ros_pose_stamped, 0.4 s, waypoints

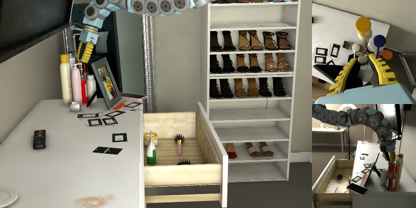R 809 -215 393, 31 20 -93, 54 -84 0, 22. Base. Camera 527 1679 708, -3 -96 -27, -100 3 -2
pose: {position: {x: 0.8093, y: -0.2145, z: 0.3929}, orientation: {x: -0.942, y: -0.279, z: -0.180, w: 0.051}}
gripper: {position: 0.0224}
base: {forward: 0.0000, left: 0.0000, turn_left: 0.000}

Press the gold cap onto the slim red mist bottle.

pose: {position: {x: 0.8094, y: -0.2146, z: 0.3870}, orientation: {x: -0.923, y: -0.337, z: -0.176, w: 0.061}}
gripper: {position: 0.0032}
base: {forward: 0.0000, left: 0.0002, turn_left: 0.000}
